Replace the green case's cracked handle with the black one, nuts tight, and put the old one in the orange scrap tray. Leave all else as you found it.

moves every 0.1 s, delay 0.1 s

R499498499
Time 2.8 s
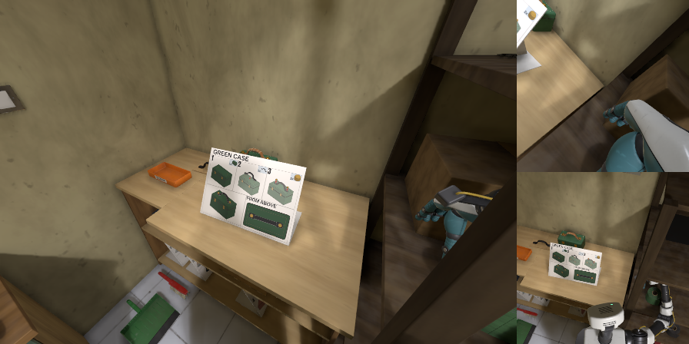C533 R597586324500600500523500597096t515488623i521606624m504606625r487607622l472604602e611593248 E514530

E509504
E532513
E565526
R498498500 E599540
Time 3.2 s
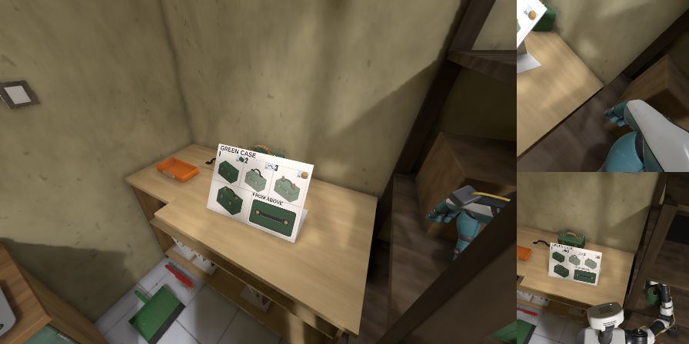C534 R604586318500600500529500596096t515488623i521606624m504606625r487607622l472604602e612592241 E518531

E625552
E641559
E644560
E633554
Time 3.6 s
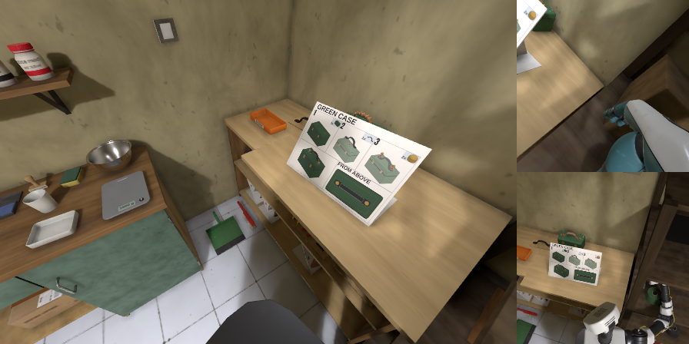C545 R635582259500600500572500569096t515488623i521606624m504606625r487607622l472604602e605588188 E547543

E608544
E572529
hold
hold
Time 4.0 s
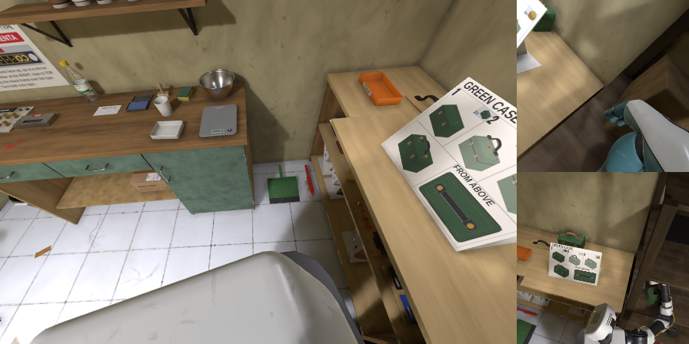C554 R635579202500600500595500531096t515488623i521606624m504606625r487607622l472604602e577585151 E573554

hold
hold
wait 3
E494499
E478497
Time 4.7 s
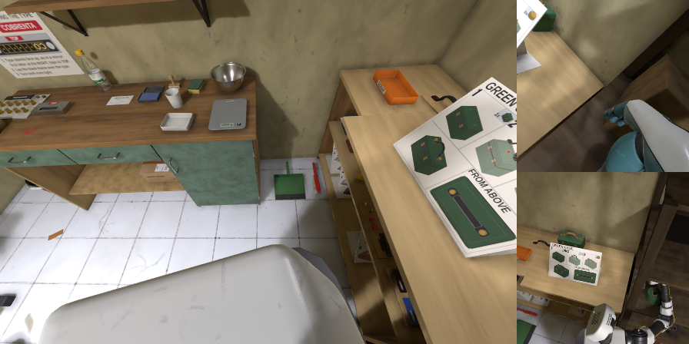C555 R634579198500600500596500528096t515488623i521606624m504606625r487607622l472604602e574585149 E575554

E455494
E428490
E401487
E377483
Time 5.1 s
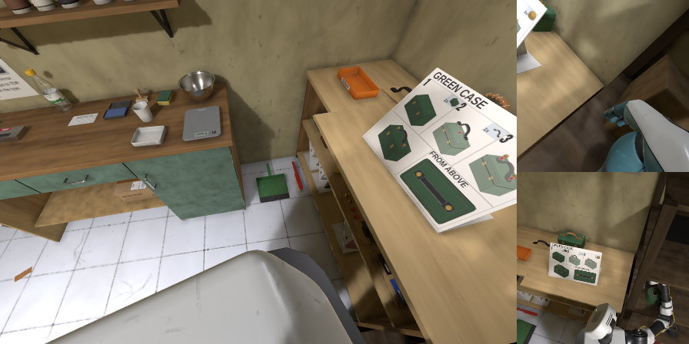C554 R638579224500600500588500547096t515488623i521606624m504606625r487607622l472604602e590585164 E563553

E355480
E339478
E327477
E321476
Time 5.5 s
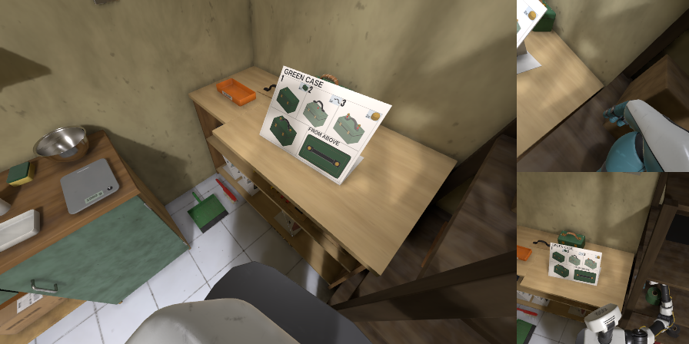C551 R618580303500600500546500589096t515488623i521606624m504606625r487607622l472604602e613586225 E528548

E320475
E324476
E334477
E350479
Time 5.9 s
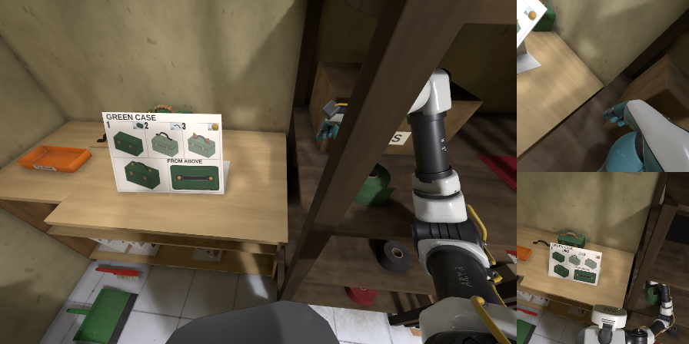C545 R537582362500600500472500596096t515488623i521606624m504606625r487607622l472604602e587588302 E485542

E369482
E393485
E419489
E448493
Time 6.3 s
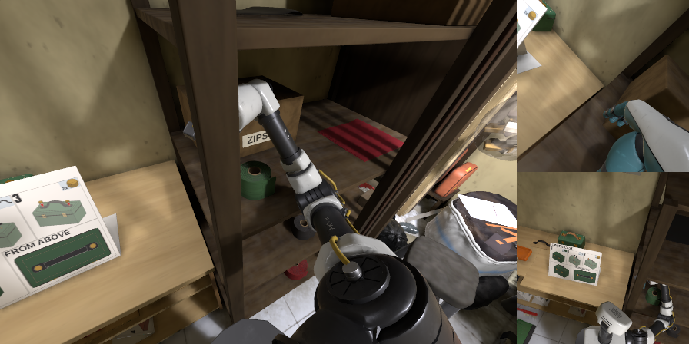C540 R463583360500600500426500567096t515488623i521606624m504606625r487607622l472604602e536590335 E453538

hold
hold
hold
hold
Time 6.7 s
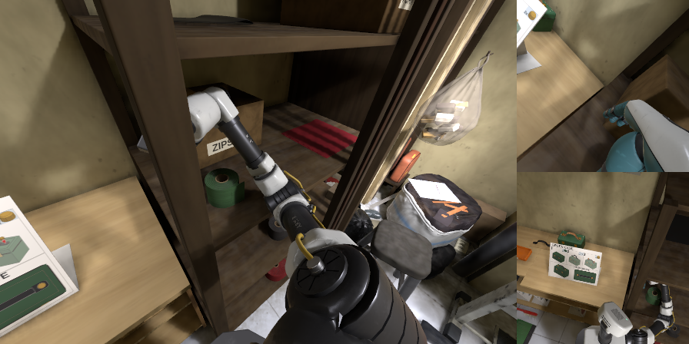C539 R446584354500600500418500557096t515488623i521606624m504606625r487607622l472604602e522590339 E446537

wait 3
Rm500498500
Ri498500500m500481499r500489501l500498501
Ri496500500m500456485r500458494l502476507
Ri495500500m502444462r502436467l506446496
Rm502457456r503448447l507438468
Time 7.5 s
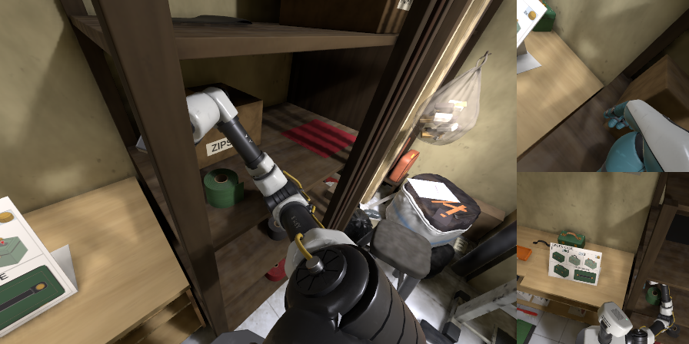C539 R446584354500600500418500557093t515488623i519606624m504586623r487592623l472599605e522590339 E446537

Ri498500500m502481468r502476454l504461454
Rm501495486r501496475l502487462
Rm500499493r500500493l500501484
Rt500501500i499499500m500500495r500500497l501500495
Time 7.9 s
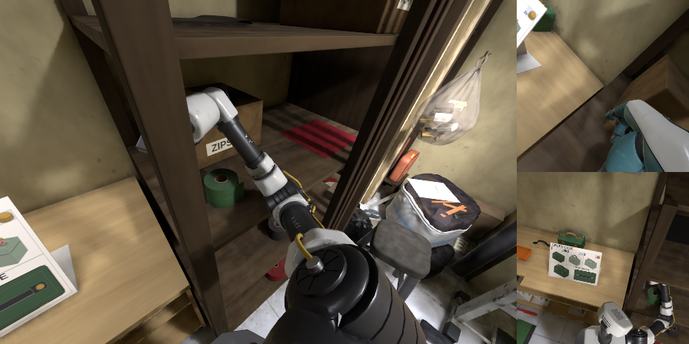C539 R446584354500600500418500557072t515488623i516605624m506544579r490540570l478539566e522590339 E446537

R502498498498501502500t500511501i499489501l501500497
R505497498494503506500t500512501r500500499
R509495497488506509500t500515501i500485501l500500499
R514494495482509510500t500513500i500487500
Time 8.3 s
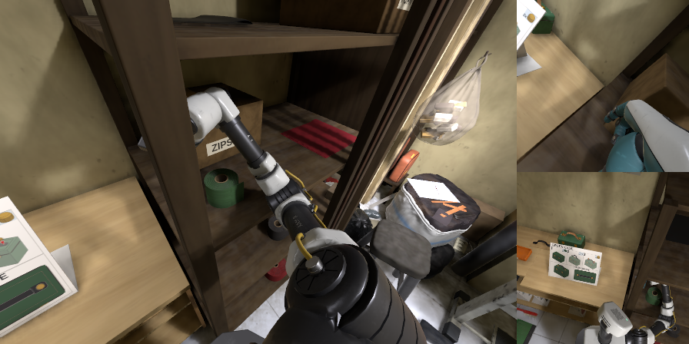C539 R446584353497600497419500558059t515496624i515596625m506544574r490540567l479539560e525589339 E446537

R516492492477510508500t500513500i500487500
R518491489474510506500t500513500i500488500
R518489488473510503500t500512500i500489500
R519487489473510500500t501517498i502483498m500500499r500500498l500500499
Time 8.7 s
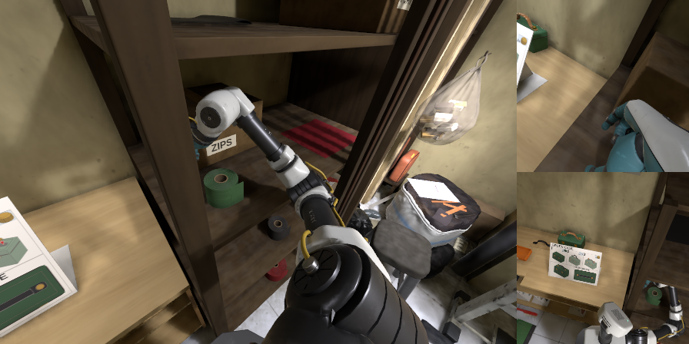C539 R452581350485594470426509567036t515512624i515581625m506544574r490540566l479539560e538583341 E446537

R519486491472509498500t500502500i500496500m501500500r500500499l501500500
R519485493472509498500t500499500i500499500m500500501
R520484496473509497500t499496501i499505501m500500501r500500501
R521482498473508496500
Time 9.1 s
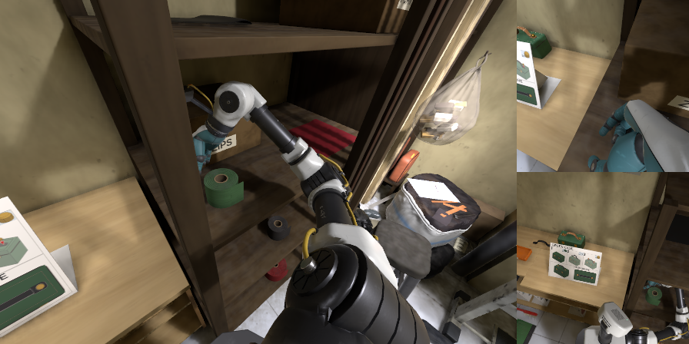C539 R459576346480578440435535568022t515521624i515571625m507544574r490540565l479539559e546577342 E446537

R519482499476507496500
R515485499481505497500t500501500
R509489499488503498500
R504494498
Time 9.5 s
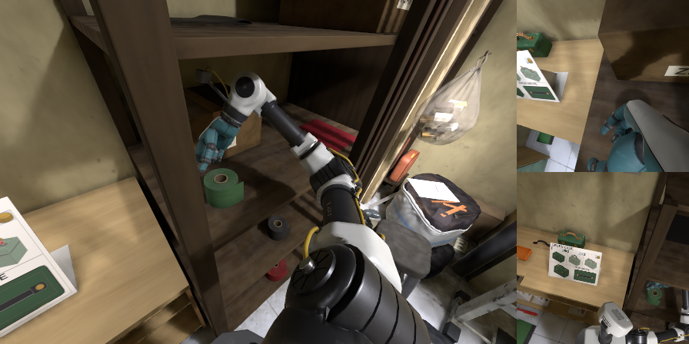C539 R466569345476557421444559559024t515520624i515573625m506544575r490540566l479539560e551572341 E446537

hold
hold
hold
hold
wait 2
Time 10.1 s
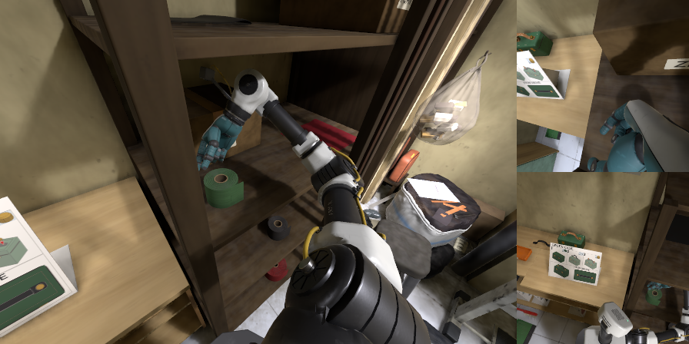C539 R467568345476553419445562556023t515520624i515573625m506544575r490540566l479539560e551572341 E446537

R499497498
hold
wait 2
B499501499
B495505495
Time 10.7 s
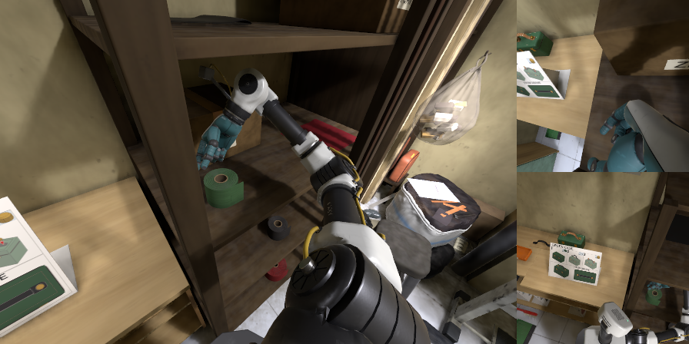C539 R467568345476553419445562556023t515520624i515573625m506544575r490540566l479539560e551572342 E446537

B487512489
B477520481
B468528474
B462534468
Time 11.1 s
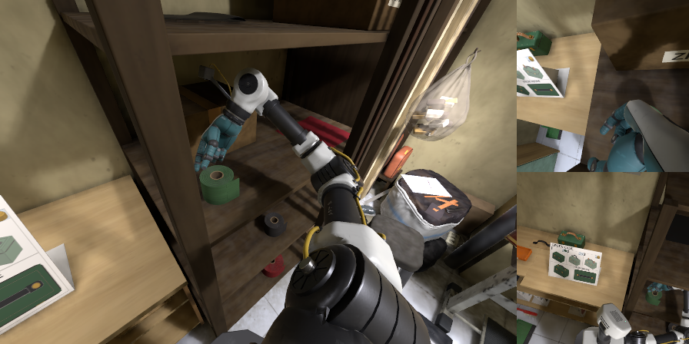C539 R467568344476553418445562556023t515520624i515573625m506544575r490540566l479539560e552572339 E446537

R501497496500500500500 B458538464
B454542460
B453544459
B454542460
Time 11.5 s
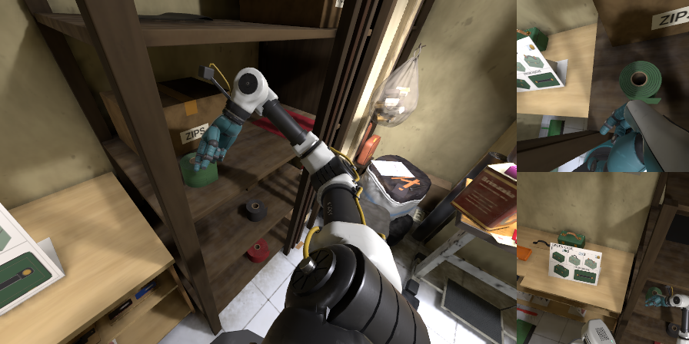C539 R467568344476553418445562556023t515520624i515573625m506544575r490540566l479539560e550572341 E446537

B457539463
B461536466
B468529472
B475522479
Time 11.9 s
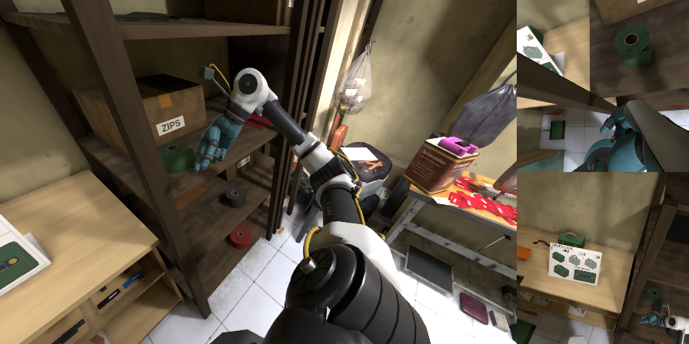C539 R467567345476553418445562556023t515520624i515573625m506544575r490540566l479539560e549573343 E446537

B484514486
R498500502 B493507494
B498507503
B497516513
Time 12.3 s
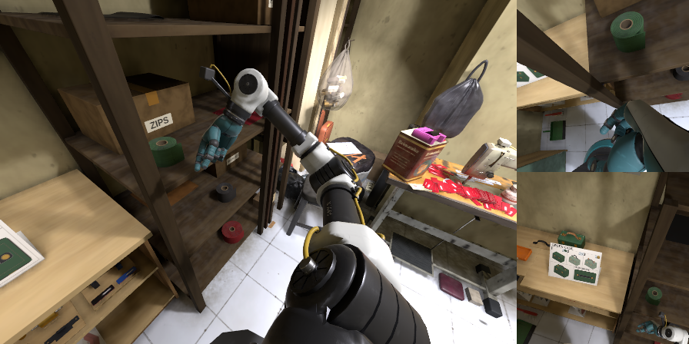C538 R467568346476553418445562556023t515520624i515573625m506544575r490540566l479539560e549573343 E446537

B494529522
B491540529
B488549535
B487555540
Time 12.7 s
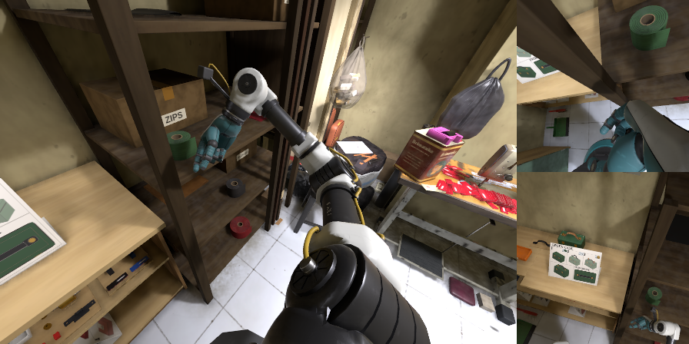C539 R466568343476552418445562556023t515520624i515573625m506544575r490540566l479539560e549572339 E446537

B486559544
B486561545
B486559543
B487555540
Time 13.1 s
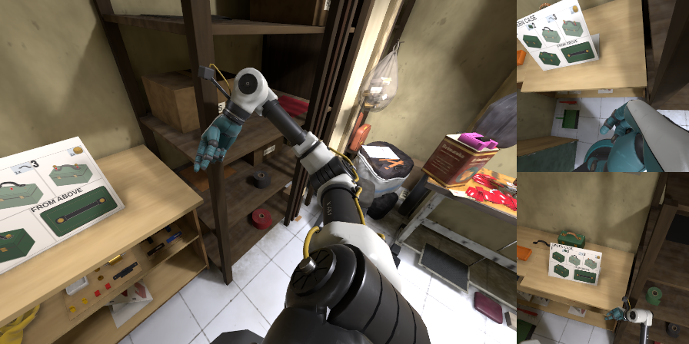C539 R467568345476553418445562556023t515520624i515573625m506544575r490540566l479539560e551572342 E446537

B488548535
B490540530
B493529522
B497517513
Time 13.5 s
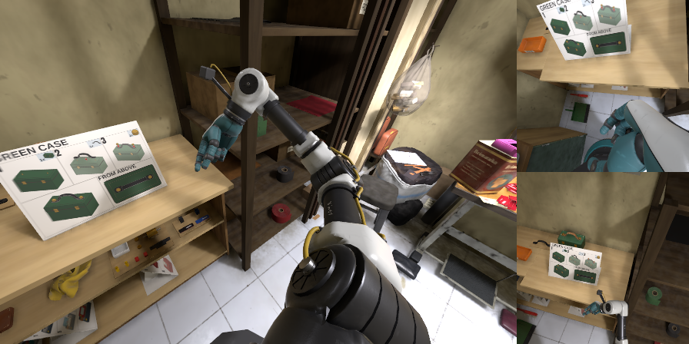C538 R468568345476553418445562556023t515520624i515573625m506544575r490540566l479539560e552572343 E446537

B500506506
B505497508
B511491516
B519486527
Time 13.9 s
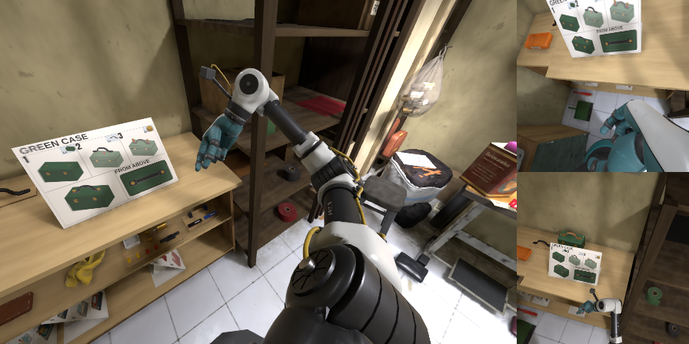C538 R467568346476553418445562556023t515520624i515573625m506544575r490540566l479539560e551572343 E446537

B526482537
B532479547
B538476555
B543473562
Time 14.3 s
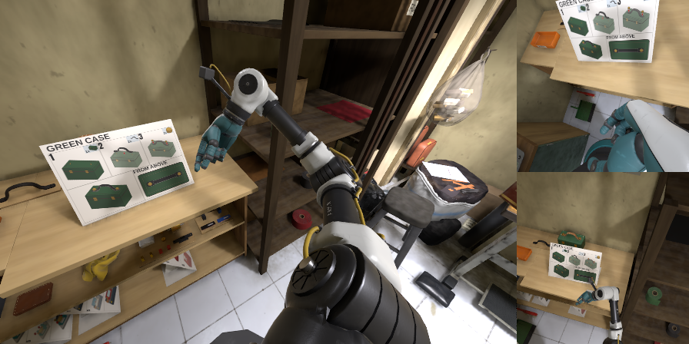C539 R467568345476553418445562556023t515520624i515573625m506544575r490540566l479539560e549573342 E446537

B547470568
B550468573
B552467575
B554467577
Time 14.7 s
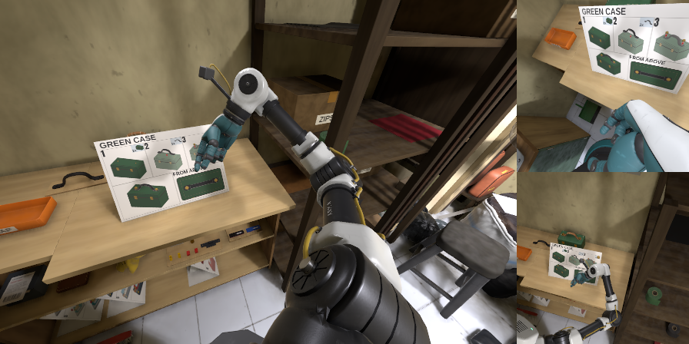C539 R467568345476553418445562556023t515520624i515573625m506544575r490540566l479539560e550572342 E446537

B553467577
B553467577
B551468574
B548470569
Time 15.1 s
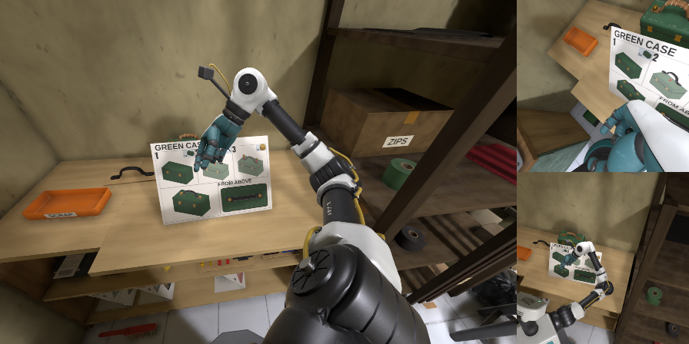C539 R467568344476553418445562556023t515520624i515573625m506544575r490540566l479539560e550572341 E446537

B544472564
B540475558
B534479549
B528482541
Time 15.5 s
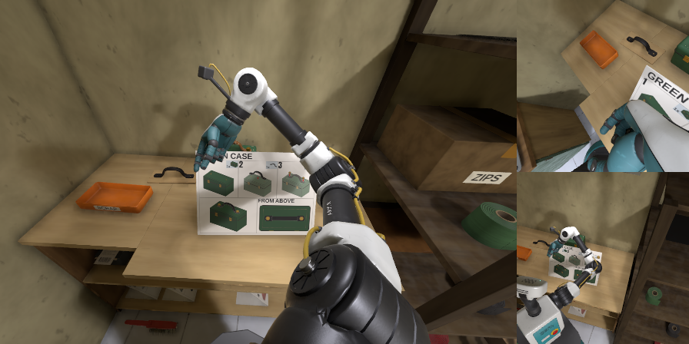C539 R467568344476552418445562556023t515520624i515573625m506544575r490540566l479539560e550572340 E446537

B520486531
B514490521
B507495510
hold
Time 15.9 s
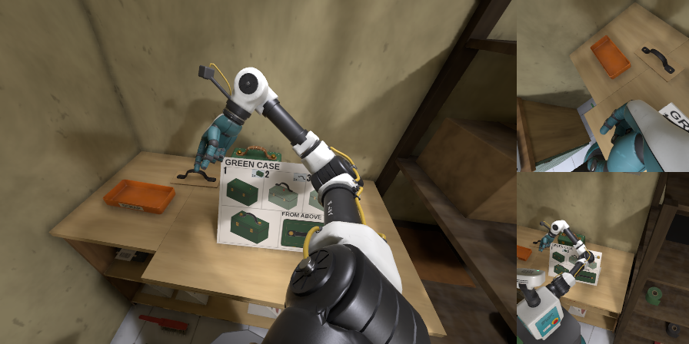C539 R467568344477553418445562556023t515520624i515573625m506544575r490540566l479539560e552572340 E446537

hold
hold
hold
hold
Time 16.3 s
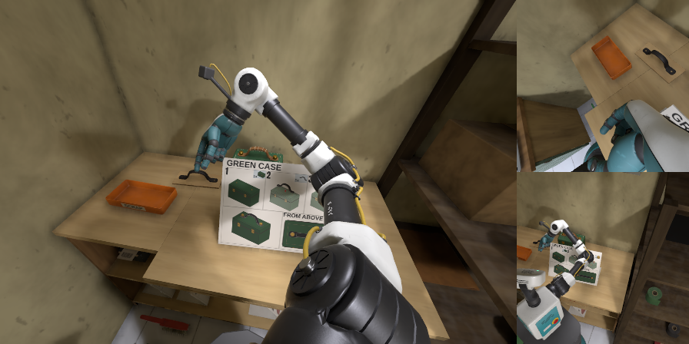C539 R467568345476553418445562556023t515520624i515573625m506544575r490540566l479539560e550572342 E446537

hold
hold
hold
R500497498
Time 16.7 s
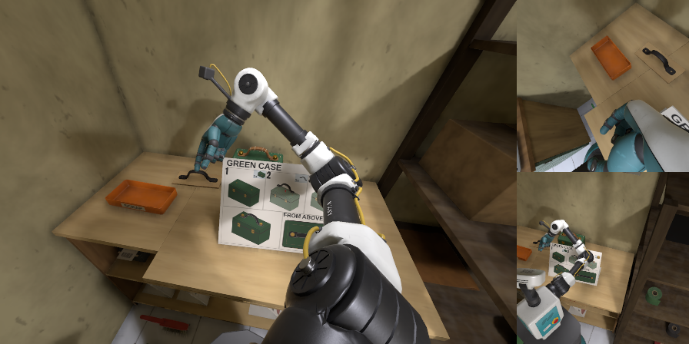C539 R467568345476553418445562556023t515520624i515573625m506544575r490540566l479539560e550572341 E446537

R500493499e502495499
R500486499e501489499
R500478498e499482498
R500472498e497479499
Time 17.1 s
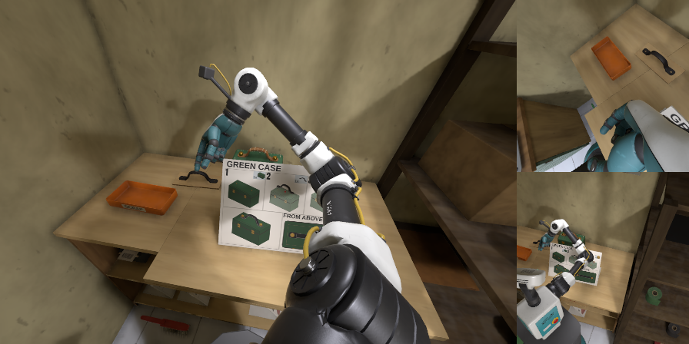C539 R467567345476553418445562556023t515520624i515573625m506544575r490540566l479539560e550573342 E446537

R500467498e494478499
R499468499e494477499
R499472499e497477499
R499475499e500476498
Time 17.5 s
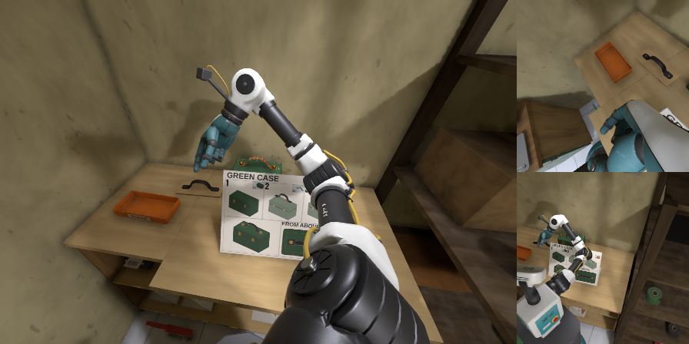C538 R464566347476553418445562556023t515520624i515573625m506544575r490540566l479539560e544575343 E446537

R499475499e501476498
R499475498e501476498
R499473499e500476499
R499474499e501476499
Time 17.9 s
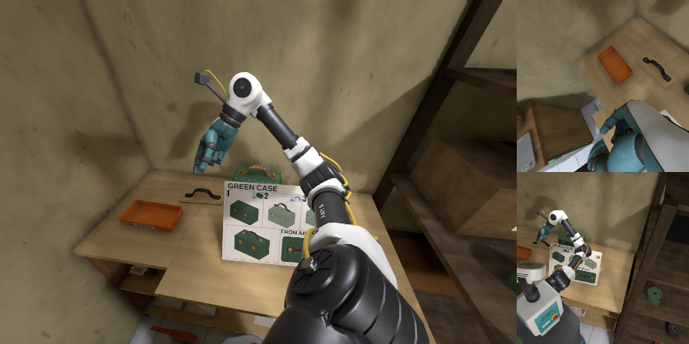C537 R462567348476553418445562556023t515520624i515573625m506544575r490540566l479539560e541576344 E446537

R499475499e502476499
R499478499e504476498
R499483499e507477498
R500490499
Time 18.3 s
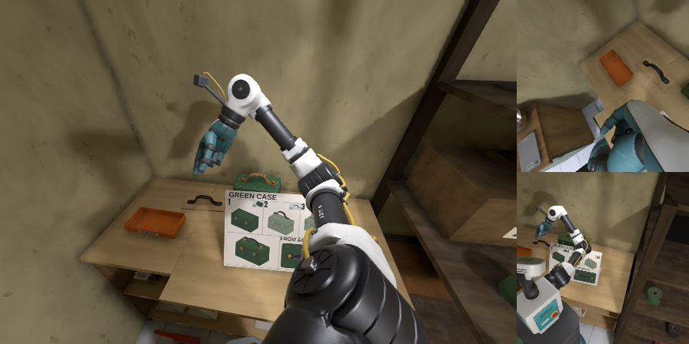C537 R461568349476553418445562556023t515520624i515573625m506544575r490540566l479539560e540577344 E446537

R500496498
hold
hold
hold
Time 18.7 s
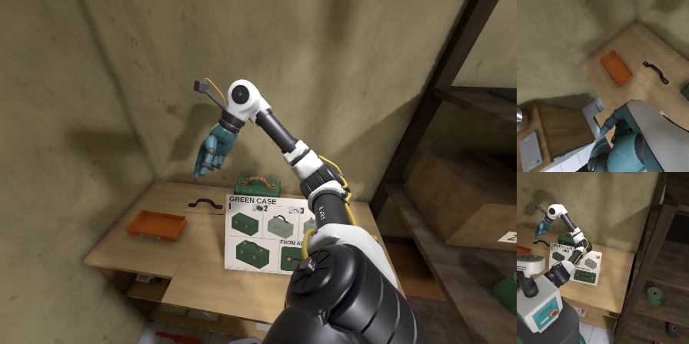C537 R461570349476553418445562556023t515520624i515573625m506544575r490540566l479539560e541577344 E446537

hold
R499495493492503499500
R499493488483507497500
R499490483471512493500
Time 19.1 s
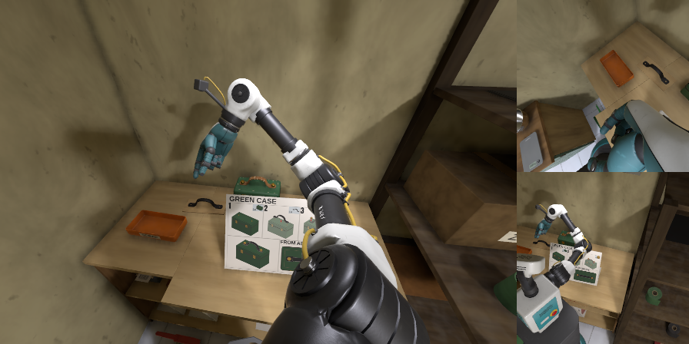C537 R461569348476550417446564555023t515520624i515573625m506544575r490540566l479539560e541577344 E446537

R500488481464515491500
R500486482459516488500
R500484485458515487500
R499483490457514485500
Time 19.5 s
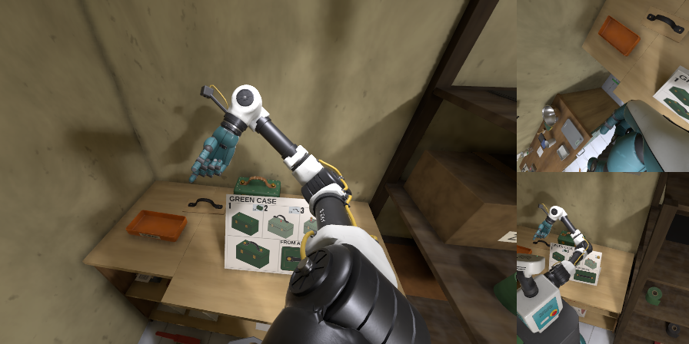C537 R461564341463515408463588529023t515520624i515573625m506544575r490540566l479539560e542580343 E446537

R499483495458513484500
R499483500458512483500
R499484503458511483500
R499484507457510482500
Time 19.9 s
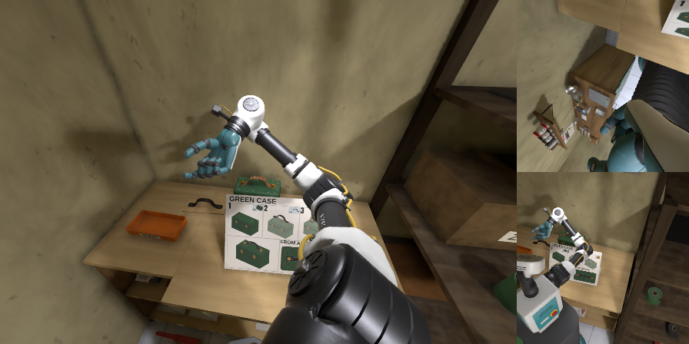C537 R460556340446475420485597480023t515520624i515573625m506544575r490540566l479539560e543583341 E446537

R499485510458509482500
R498487515458508482500
R497489518458507482500
R496490522457506482500
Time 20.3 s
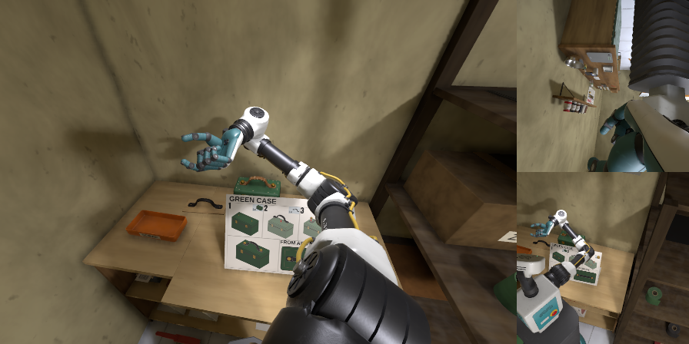C537 R459550345427454449502573432023t515520624i515573625m506544575r490540566l479539560e546586339 E446537

R496491525456506483500
R495494529456506484500
R495497532456506485500
R495500536456506487500
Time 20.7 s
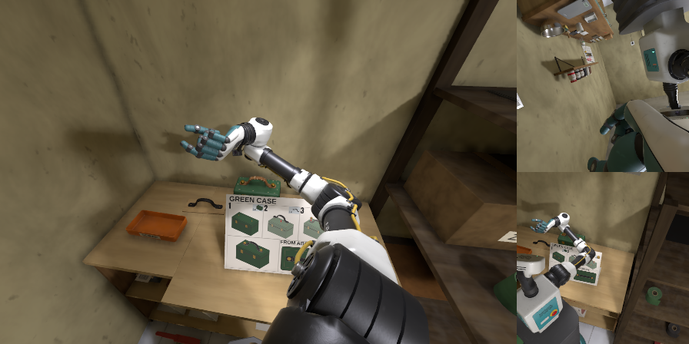C537 R457547357413454483507522403023t515520624i515573625m506544575r490540566l479539560e549588337 E446537

R494503540456506487500
R494507544456508488500
R494511547456510489500
R494517552456513489500
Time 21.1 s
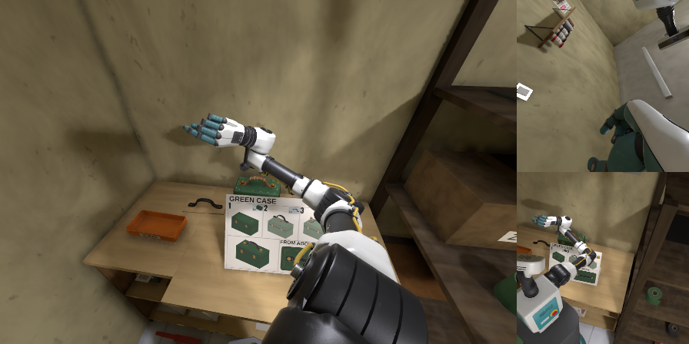C537 R454549373405471514498464407023t515520624i515573625m506544575r490540566l479539560e550590335 E446537

R495523555458516490500
R498529559461520489500
R501535560464524488500
R506538560470529486500
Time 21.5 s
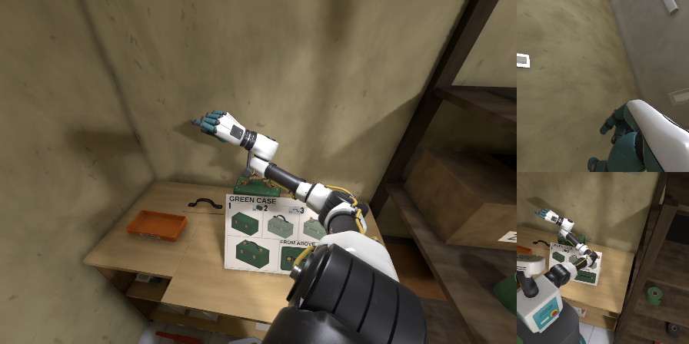C537 R452560396409501540474422444023t515520624i515573625m506544575r490540566l479539560e553591334 E446537

R510539556477530485500
R513533544484526485500
R513525533489521488500
R512520524492517489500
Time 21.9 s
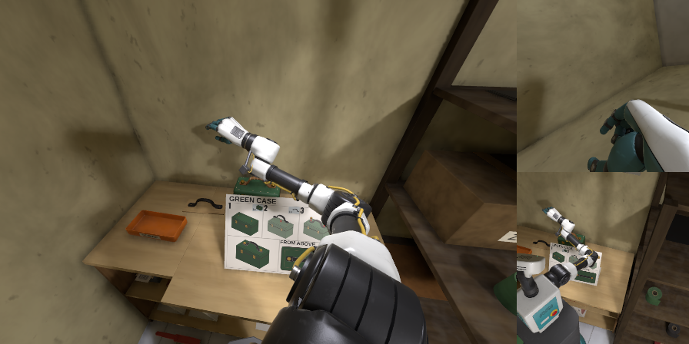C537 R456576418431534564446417487023t515520624i515573625m506544575r490540566l479539560e554590333 E446537

R514518520493516490500
R517518519493516491500e497502500
R521519518492517491500
R531532520487521489500
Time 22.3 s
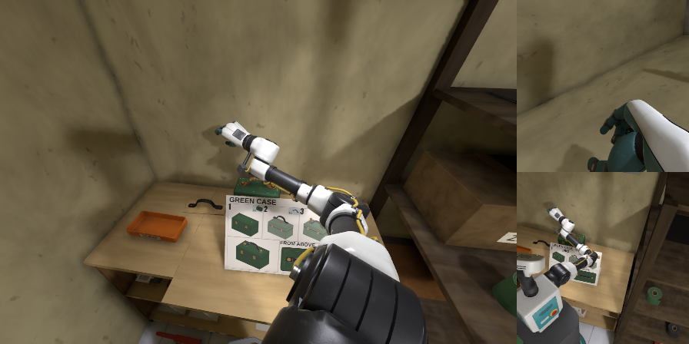C537 R462586428451550572435425508023t515520624i515573625m506544575r490540566l479539560e553591333 E446537

R542537522482525487500
R551542519477526488500
R554548512473526491500
R555549503470524494500
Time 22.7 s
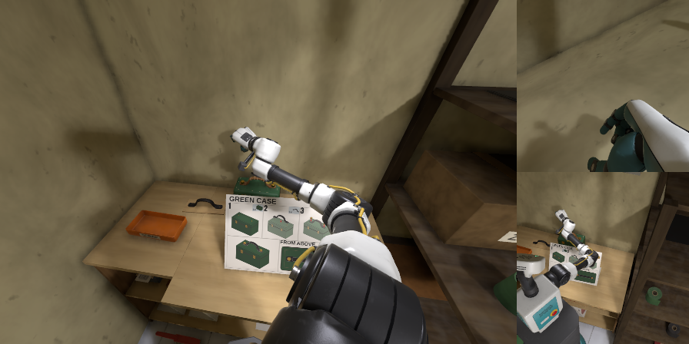C537 R478600437483571568433441544023t515520624i515573625m506544575r490540566l479539560e555589333 E446537

R554551495468523498500
R554550487465523501500
R551547480464523504500
R539535478469519506500
